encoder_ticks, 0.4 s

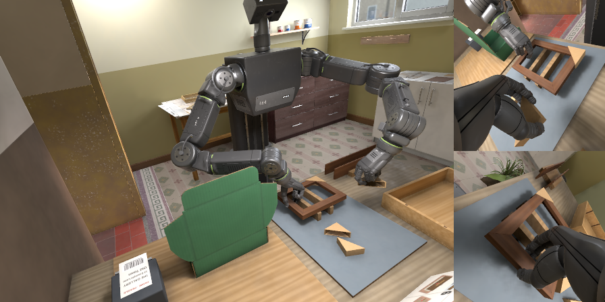R joints 16 46 -45 117 -125 67 134, 373 -139 877, 16 -17 -97, 0 98 -18, 18, tips 13 24 104, 19 54 105, 6 55 105, -9 36 47, -18 35 43. L joints 78 22 -95 71 108 -73 -65, 513 63 971, -3 25 -97, 36 90 22, 30, tips 12 -16 105, 21 -59 105, 5 -58 105, -8 -35 52, -18 -33 47. Torso joints 831. Base. Camera 909 -593 1442, -83 36 -43, 46 88 -13
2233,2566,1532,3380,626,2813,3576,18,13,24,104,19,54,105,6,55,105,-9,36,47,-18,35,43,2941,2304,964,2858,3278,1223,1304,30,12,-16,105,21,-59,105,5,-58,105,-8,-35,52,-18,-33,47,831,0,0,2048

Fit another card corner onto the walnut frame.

2233,2567,1533,3380,629,2812,3575,3,14,49,94,17,39,99,5,42,100,-9,36,46,-18,34,44,3022,2256,822,2844,3383,1193,1088,15,13,-19,105,19,-57,105,5,-56,105,-8,-35,51,-18,-34,46,832,0,0,2048
